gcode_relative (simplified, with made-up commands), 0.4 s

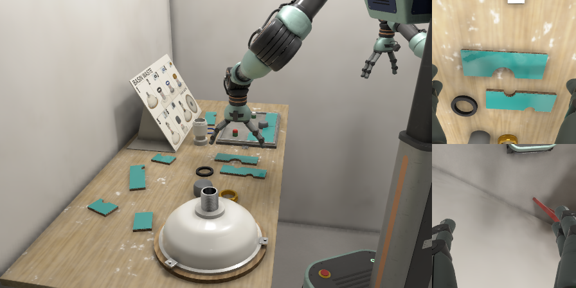R 432 -237 203, 0 0 -100, 0 100 0, 126, tips 0 -75 146, 12 74 147, -12 74 147. L 263 465 64, 0 1 -100, -54 -84 -1, 126, tips 0 89 136, 12 -88 138, -12 -88 138. Base. Camera -863 907 643, 86 -28 -43, -31 -95 -1

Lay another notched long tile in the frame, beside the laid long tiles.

T2 G91 G1 X0.6 Y0.2 Z-35.8 A-0.5 B0.2 C0.0 S126.1
